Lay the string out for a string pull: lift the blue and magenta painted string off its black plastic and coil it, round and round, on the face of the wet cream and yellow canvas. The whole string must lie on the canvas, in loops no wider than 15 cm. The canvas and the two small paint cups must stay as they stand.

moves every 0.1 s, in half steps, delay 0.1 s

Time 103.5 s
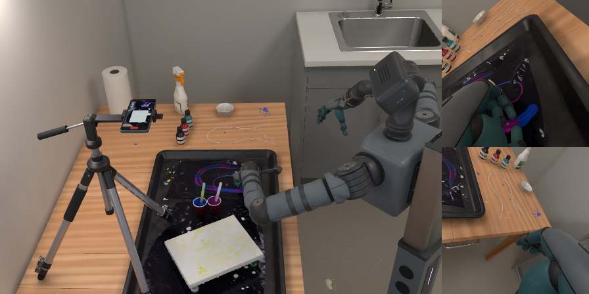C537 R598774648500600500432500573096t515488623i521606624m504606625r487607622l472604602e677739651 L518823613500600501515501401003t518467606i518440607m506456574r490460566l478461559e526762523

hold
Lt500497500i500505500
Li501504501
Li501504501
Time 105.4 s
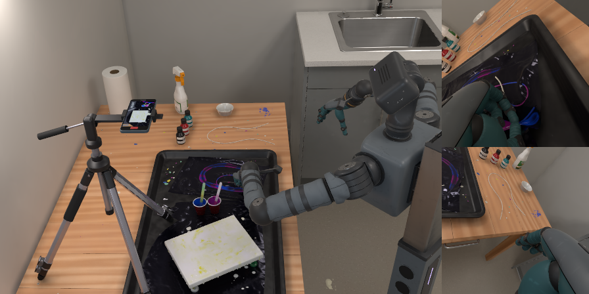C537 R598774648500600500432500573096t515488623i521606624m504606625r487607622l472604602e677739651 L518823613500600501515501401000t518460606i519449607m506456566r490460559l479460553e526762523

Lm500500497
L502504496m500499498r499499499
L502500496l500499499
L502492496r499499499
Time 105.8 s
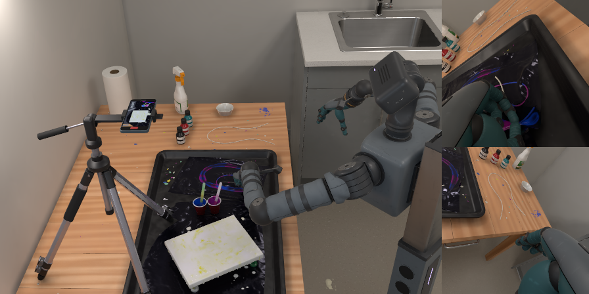C537 R598774648500600500432500573096t515488623i521606624m504606625r487607622l472604602e677739651 L519823613500600501515501401000t518460606i519449607m506456563r490459557l478459552e526762523

L501482497r500498499
L501472497
L502466499
L503466501
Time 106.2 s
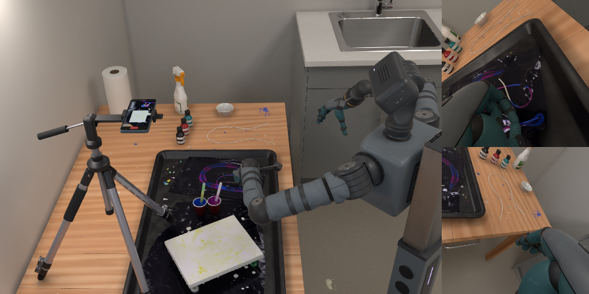C537 R597774648500600500432500573096t515488623i521606624m504606625r487607622l472604602e677739651 L518819613500600501515501401000t518460606i519450607m506455563r490457556l478458551e526761522

L502470499
L501476497
L502486499
hold
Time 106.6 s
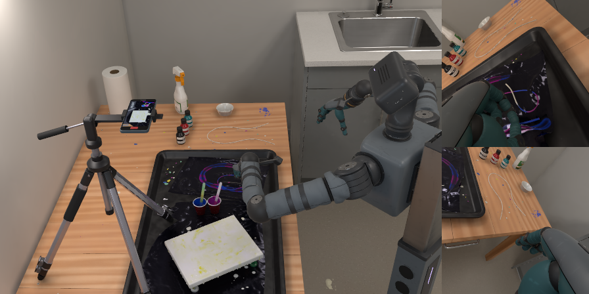C537 R597774648500600500432500573096t515488623i521606624m504606625r487607622l472604602e677739651 L518813613500600501515501401000t518460606i519450607m506455563r490457556l478458551e525758522

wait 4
L501500497
hold
hold
L499490498
L500478500501500502500t501493496i501506497
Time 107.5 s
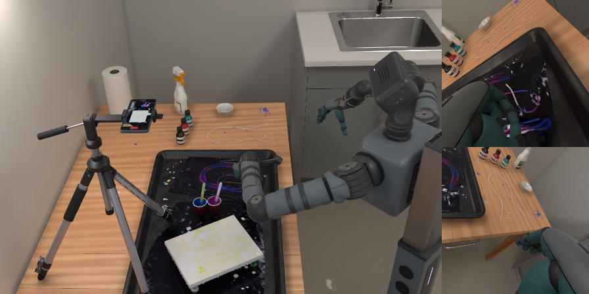C537 R597774648500600500432500573096t515488623i521606624m504606625r487607622l472604602e677739651 L518813613500600500515500401000t518460606i519450607m506455563r490457556l478458551e525758522

L501458502504500502500t501494496
L499438503508500502500i501505498
L499418503512500500500t501494497
L499404503515498502500
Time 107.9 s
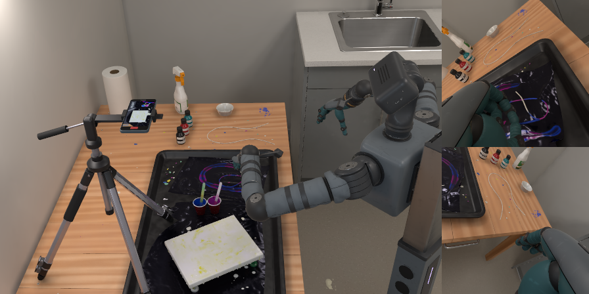C537 R597774648500600500432500573096t515488623i521606624m504606625r487607622l472604602e677739651 L518802614499600505515505401000t518461607i520450607m506455563r490457556l478458551e524755521

L499398503518496503500t500494497
L498394504521496504500e494468487
L499392505521494504500e494468487
L497392507523492503500e496474493
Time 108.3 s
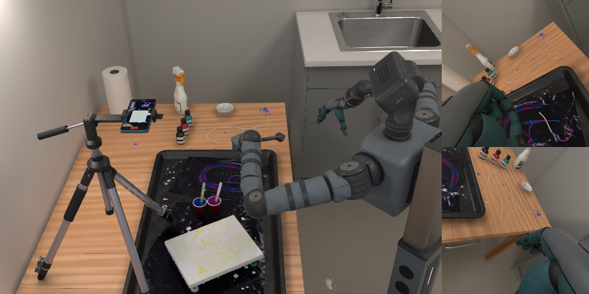C537 R597774648500600500432500573096t515488623i521606624m504606625r487607622l472604602e677738651 L517778615496598520518520404000t518461607i520450607m506455563r490457556l478458551e523749517

L497394507524490504500e497478495
L497394507525488506500
L500394507523486507500
L500394507522486505500
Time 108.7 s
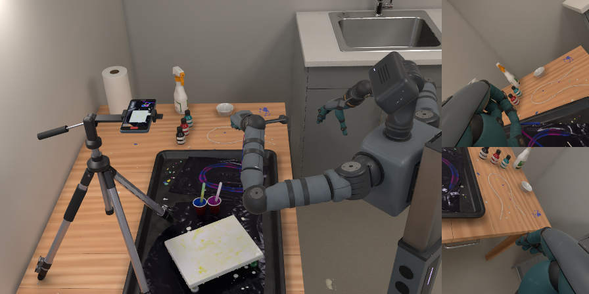C537 R597774648500600500432500573096t515488623i521606624m504606625r487607622l472604602e677739651 L516757617491593535523536410000t518461607i520450607m506455563r490457556l478458551e522743515

L500394507523486507500
L499394505523486507500
L500394504521486508500
L500394504522486510500e499466526
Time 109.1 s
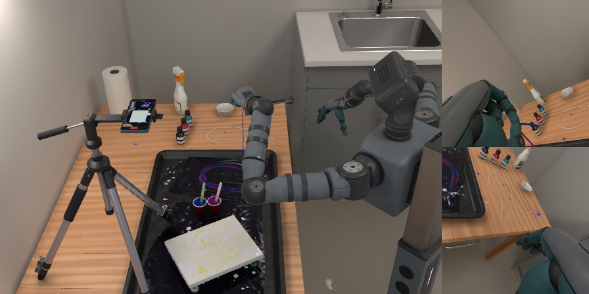C537 R597774648500600500432500573096t515488623i521606624m504606625r487607622l472604602e677739651 L515730620480584550531554422000t518461607i520450607m506455563r490457556l478458551e521738519

L500394504522486510500
L501394502522486510500
L502396496522486513500
L504396491522486513500
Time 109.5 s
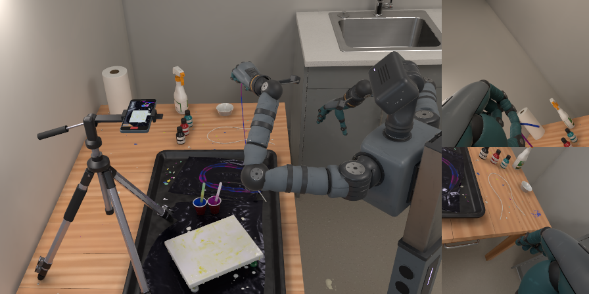C537 R597774648500600500432500573096t515488623i521606624m504606625r487607622l472604602e677739651 L514706621468573560534568436000t518461607i520450607m506455563r490457556l478458551e521730525

L505400485521486511500
L506408475519484512500
L507426465516484511500e507466500
L507446458512486509500
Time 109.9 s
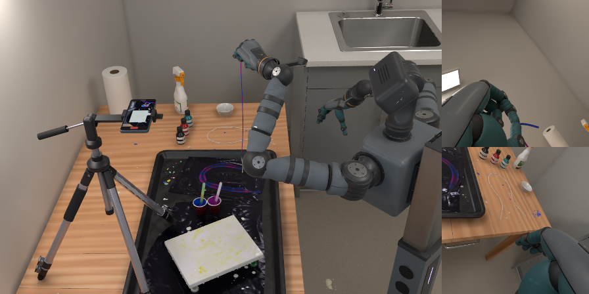C537 R597774648500600500432500573096t515488623i521606624m504606625r487607622l472604602e677739651 L515684618455560566534580450000t518461607i520450608m506455563r490457556l478458551e523722530

L507466449509486507500
L506484440505486504500
L505494431504486502500
L505498422501486502500
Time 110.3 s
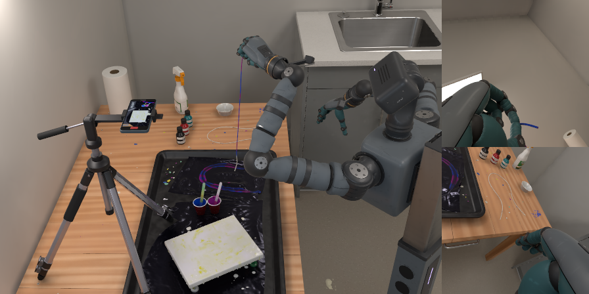C537 R598774648500600500432500573096t515488623i521606624m504606625r487607622l472604602e677739651 L516678606445554564535584459000t518460607i520450608m506455563r490457556l478458551e523719526

L504498414500484500500
L503500407499484498500
L499500402499486498500
L496500397498486501500
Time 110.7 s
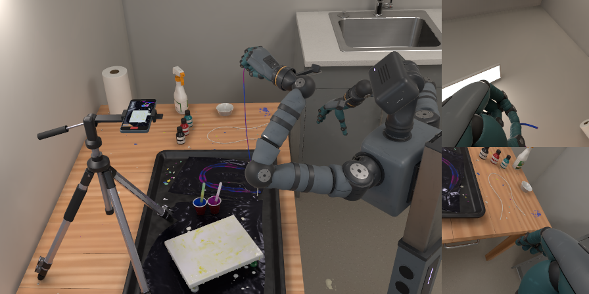C537 R598774648500600500432500573096t515488623i521606624m504606625r487607622l472604602e677739651 L516678589439554558539584463000t518460607i520450608m506455563r490457556l478458551e524719515

L493500395498486501500
L491498396499486498500
L489498400499486498500
L486500403500486500500
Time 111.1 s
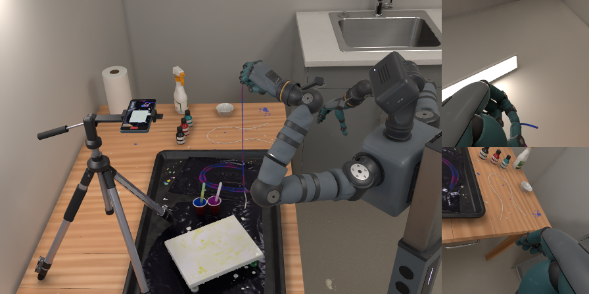C537 R597774648500600500432500573096t515488623i521606624m504606625r487607622l472604602e677739651 L514677563432554550543584468000t518460607i520450608m506455563r490457556l478458551e527722500

L482500408500484500500
L482498415500484500500
L482498424500486500500
L485500432498488501500
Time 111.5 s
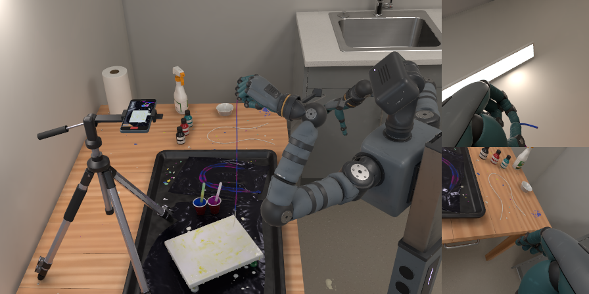C537 R597774648500600500432500573096t515488623i521606624m504606625r487607622l472604602e677739651 L509677543427554542547584474000t518460607i520450608m506455563r490457556l478458551e533727487

L487500443497488499500
L486498450499490498500
L490498460500492500500
L492500467501492502500
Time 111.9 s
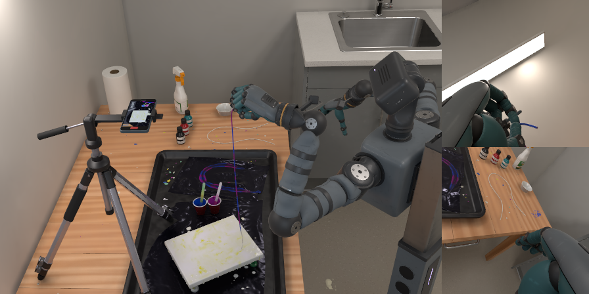C537 R597774648500600500432500573096t515488623i521606624m504606625r487607622l472604602e677739651 L505678530424554536549584477000t518460607i520450608m506455563r490457556l478458551e537730481

L496500477
L497498483500498500500
L498498489
L500498493
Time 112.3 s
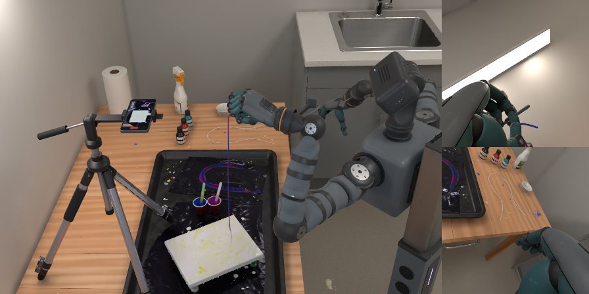C537 R597774648500600500432500573096t515488623i521606624m504606625r487607622l472604602e677739651 L504678525423554533550584478000t518460607i520450608m506455563r490457556l478458551e540732478

hold
hold
hold
hold
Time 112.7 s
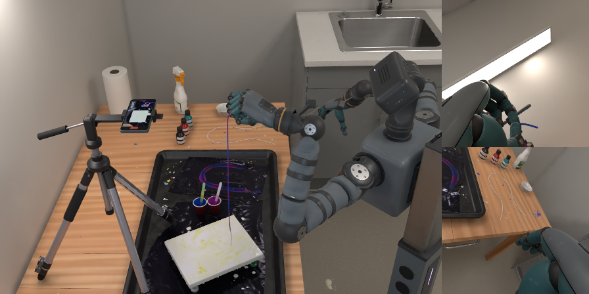C537 R597774648500600500432500573096t515488623i521606624m504606625r487607622l472604602e677739651 L503678525423554533550584478000t518460607i520450608m506455563r490457556l478458551e540732477

hold
L505498501
hold
hold
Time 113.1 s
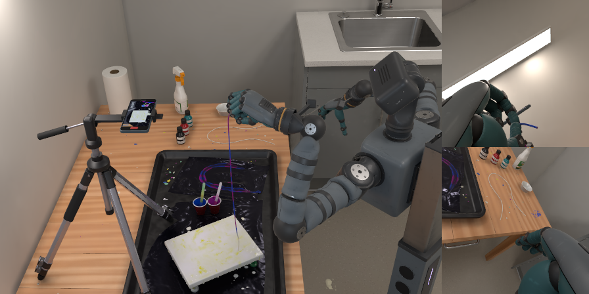C537 R597774648500600500432500573096t515488623i521606624m504606625r487607622l472604602e677739651 L504677525423554533549584478000t518460607i520450608m506455563r490457556l478458551e540732478

hold
hold
hold
hold
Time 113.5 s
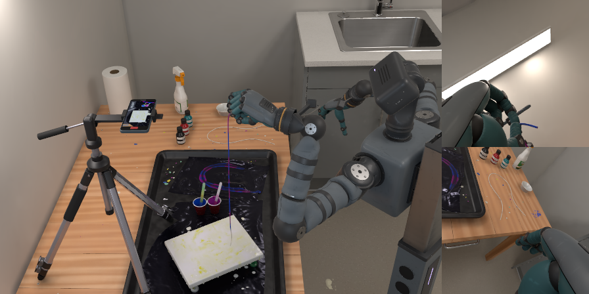C537 R597774648500600500432500573096t515488623i521606624m504606625r487607622l472604602e677739651 L504677525423554533549584478000t518460607i520450608m506455563r490457556l478458551e540732478

hold
hold
hold
hold
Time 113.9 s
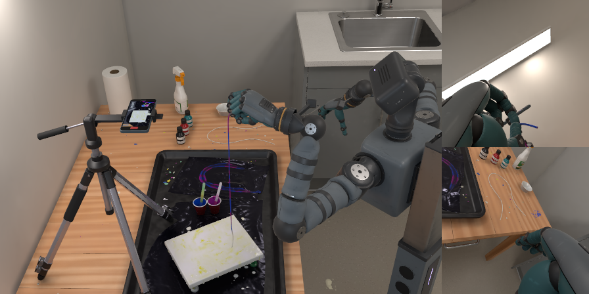C537 R597774648500600500432500573096t515488623i521606624m504606625r487607622l472604602e677739651 L504677525423554533550584478000t518460607i520450608m506455563r490457556l478458551e540732478

hold
hold
hold
hold
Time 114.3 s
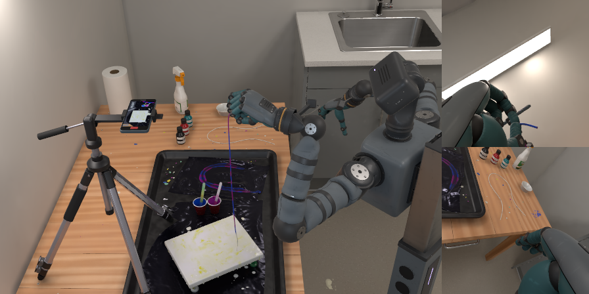C537 R597774648500600500432500573096t515488623i521606624m504606625r487607622l472604602e677739651 L504677525423554533550584478000t518460607i520450608m506455563r490457556l478458551e540732478

hold
hold
hold
hold
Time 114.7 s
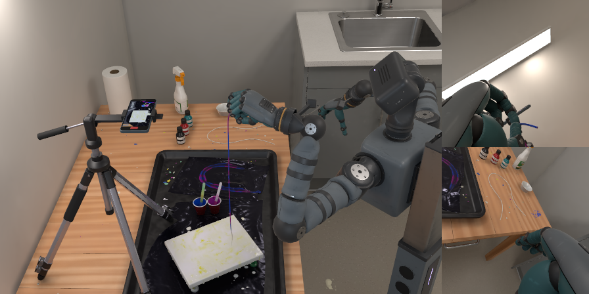C537 R597774648500600500432500573096t515488623i521606624m504606625r487607622l472604602e677739651 L504677525423554533550584478000t518460607i520450608m506455563r490457556l478458551e540732478

hold
hold
hold
hold
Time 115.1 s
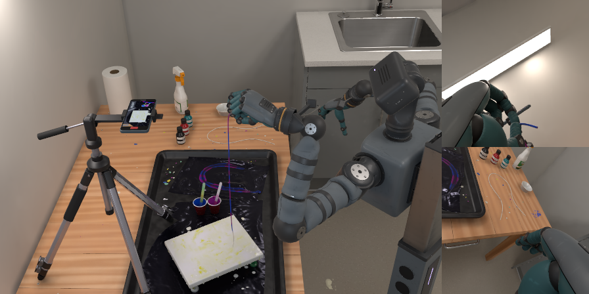C537 R597774648500600500432500573096t515488623i521606624m504606625r487607622l472604602e677739651 L504677525423554533550584478000t518460607i520450608m506455563r490457556l478458551e540732478

hold
hold
hold
hold
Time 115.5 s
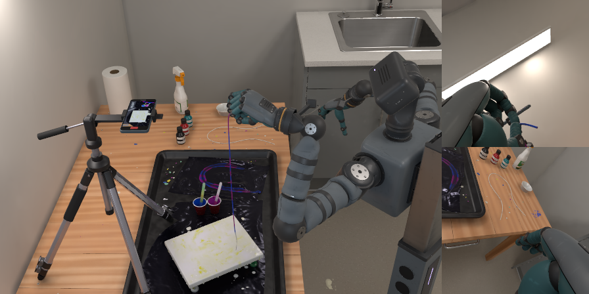C537 R597774648500600500432500573096t515488623i521606624m504606625r487607622l472604602e677739651 L504677525423554533550584478000t518460607i520450608m506455563r490457556l478458551e540732478

hold
hold
hold
hold
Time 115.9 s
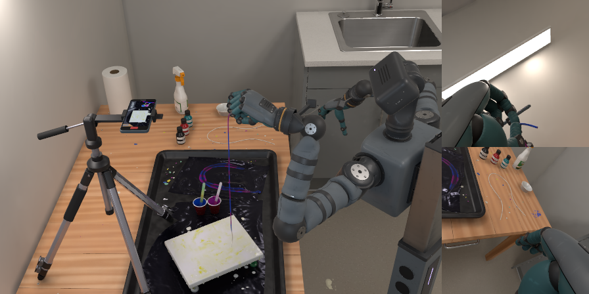C537 R597774648500600500432500573096t515488623i521606624m504606625r487607622l472604602e677739651 L504677525423554533550584478000t518460607i520450608m506455563r490457556l478458551e540732478

hold
hold
hold
hold
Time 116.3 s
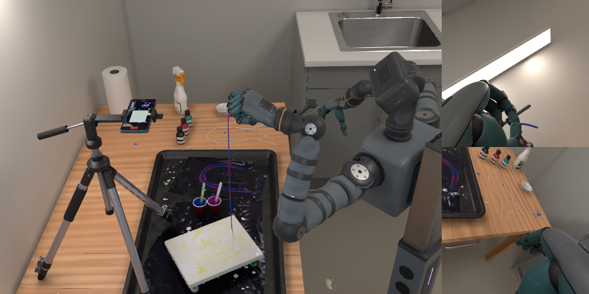C537 R597774648500600500432500573096t515488623i521606624m504606625r487607622l472604602e677739651 L504677525423554533550584478000t518460607i520450608m506455563r490457556l478458551e540732478

hold
hold
hold
L500500500
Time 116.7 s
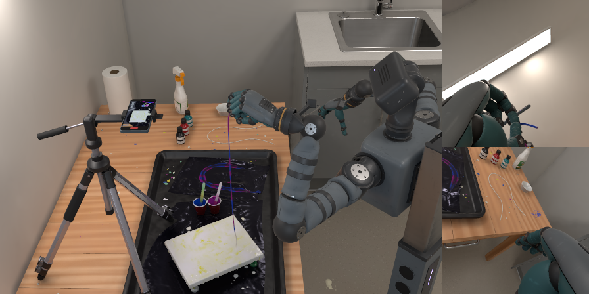C537 R597774648500600500432500573096t515488623i521606624m504606625r487607622l472604602e677739651 L504677525423554533550584478000t518460607i520450608m506455563r490457556l478458551e540732478

L496500500
L491500501
L488498500
L487500501
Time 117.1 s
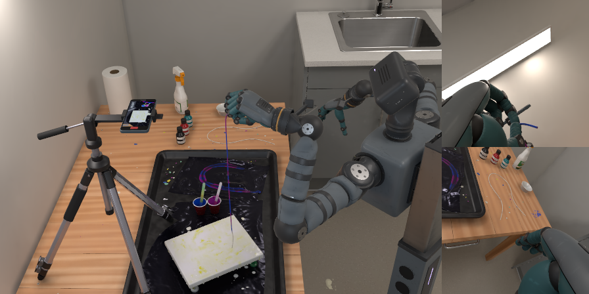C537 R597774648500600500432500573096t515488623i521606624m504606625r487607622l472604602e677739651 L502678525423554533550584478000t518460607i520450608m506455563r490457556l478458551e540732477

L487504506
L490506511
L492508514
L492514519
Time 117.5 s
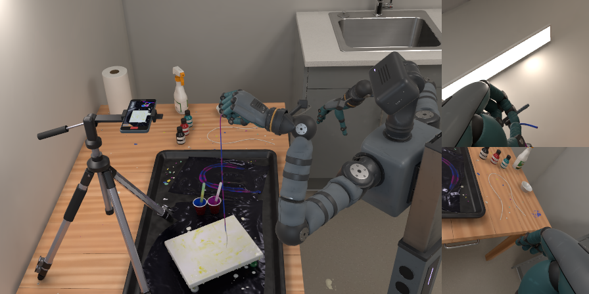C537 R597774648500600500432500573096t515488623i521606624m504606625r487607622l472604602e677739651 L498679527423554533550584478000t518460607i520450608m506455563r490457556l478458551e541732476

L492518521e507506491
L488520523e503506493
L486520527
L485524530
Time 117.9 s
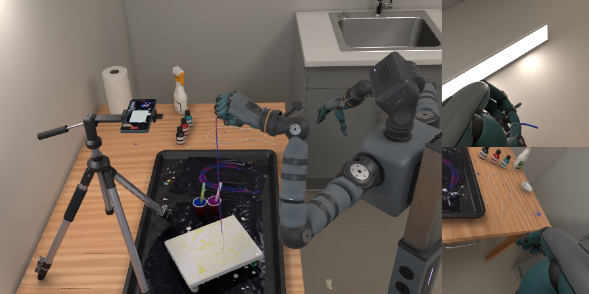C537 R597774648500600500432500573096t515488623i521606624m504606625r487607622l472604602e677739651 L495683532423554533550584478000t518460607i520450608m506455563r490457556l478458551e543734474

L485528530
L486530527499502498500
L487534524500502496500
L484536519499500494500
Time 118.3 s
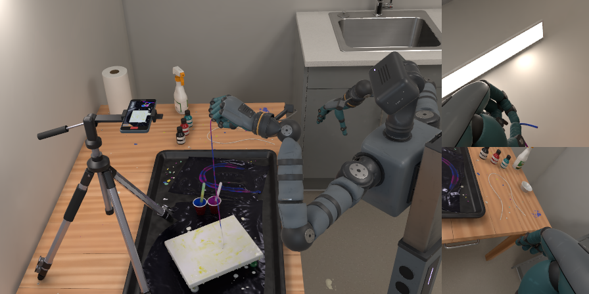C537 R597774648500600500432500573096t515488623i521606624m504606625r487607622l472604602e677739651 L491690538424555534550583478000t518460607i520450608m506455563r490457556l478458551e544734473

L478536513495500491500
L473538505494500490500
L473538498494500487500
L474538488493498485500
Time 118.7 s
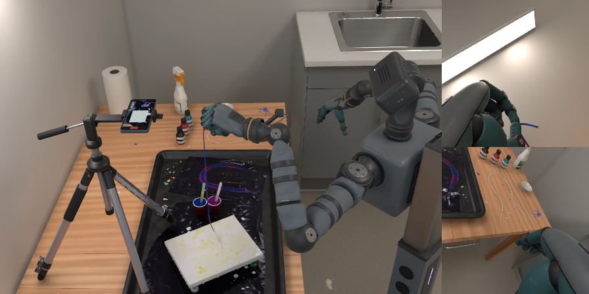C537 R597774648500600500432500573096t515488623i521606624m504606625r487607622l472604602e677739651 L485699541428562531556579475000t518460607i520450608m506455563r490457556l478458551e546735472

L475538482493498485500
L480540475492496484500
L486538469493494481500
L494538466492492479500
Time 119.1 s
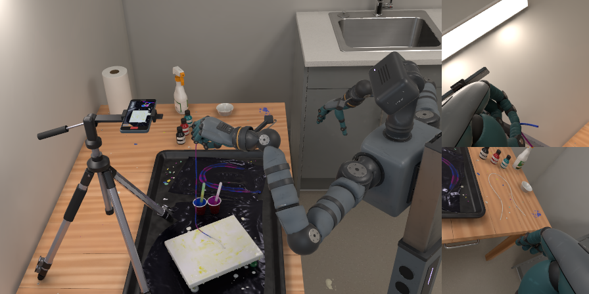C537 R597774648500600500432500573096t515488623i521606624m504606625r487607622l472604602e677739651 L480708536436572526567569473000t518460607i520450608m506455563r490457556l478458551e548735470

L501540467491490477500
L510538466491488477500e501504497
L518538468491486477500
L525538476493486476500
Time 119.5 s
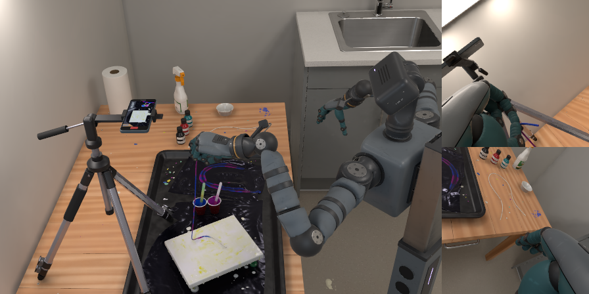C537 R597774648500600500432500573096t515488623i521606624m504606625r487607622l472604602e677739651 L480717529446582518578557474000t518460607i520450608m506455563r490457556l478458551e549735469

L531538481493484476500
L535540488493484476500
L536540497496486477500
L535538507496486477500
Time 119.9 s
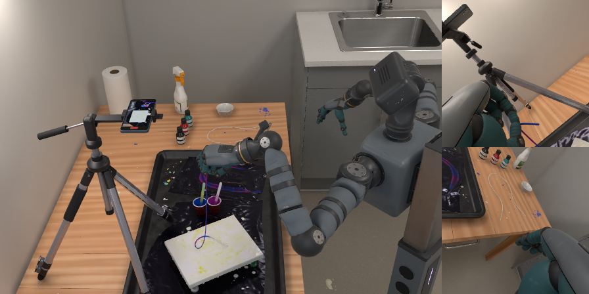C537 R597774648500600500432500573096t515488623i521606624m504606625r487607622l472604602e677739651 L488727524462592507591539483000t518460607i520450608m506455563r490457556l478458551e550735469

L534538514496484477500
L530540522497484476500
L524540528498484478500
L516540535498486480500
